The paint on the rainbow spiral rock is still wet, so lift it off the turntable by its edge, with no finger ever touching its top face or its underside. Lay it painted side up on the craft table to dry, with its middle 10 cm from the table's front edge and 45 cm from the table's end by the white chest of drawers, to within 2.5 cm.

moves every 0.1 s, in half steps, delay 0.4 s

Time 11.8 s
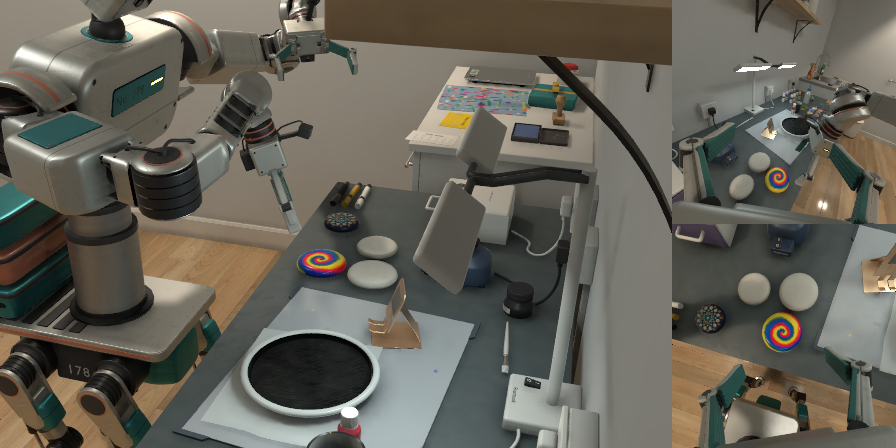C527 R479673604529595505518500402126e437620519 L492612645520529407402504480144e463635777

done
